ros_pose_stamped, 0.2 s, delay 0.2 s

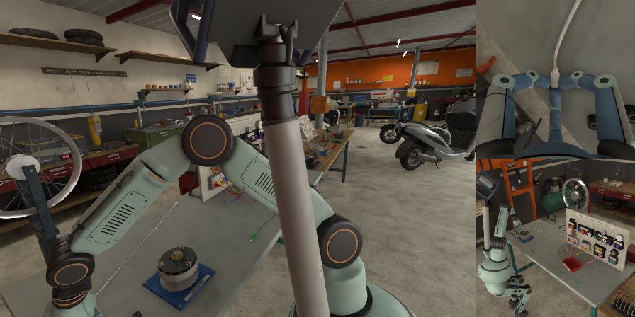R 365 482 805, 27 16 -95, -83 -46 -32, 12, tips 0 -16 132, 12 6 132, -11 6 130. Base. Camera -187 489 1333, 63 -72 -28, -76 -65 -5
pose: {position: {x: 0.3649, y: 0.4819, z: 0.8046}, orientation: {x: -0.852, y: 0.498, z: -0.077, w: 0.141}}
gripper: {position: 0.0119}
thumb: {thumb_x: 0.0000, thumb_y: -0.0158, thumb_z: 0.1324}
index: {index_x: 0.0115, index_y: 0.0064, index_z: 0.1320}
middle: {middle_x: -0.0113, middle_y: 0.0060, middle_z: 0.1299}
base: {forward: 0.0000, left: 0.0000, turn_left: 0.000}

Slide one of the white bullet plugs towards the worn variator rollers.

pose: {position: {x: 0.3646, y: 0.4821, z: 0.8126}, orientation: {x: -0.852, y: 0.498, z: -0.077, w: 0.141}}
gripper: {position: 0.0324}
thumb: {thumb_x: 0.0000, thumb_y: -0.0249, thumb_z: 0.1324}
index: {index_x: 0.0213, index_y: 0.0121, index_z: 0.1320}
middle: {middle_x: -0.0213, middle_y: 0.0121, middle_z: 0.1312}
base: {forward: 0.0001, left: -0.0002, turn_left: 0.000}
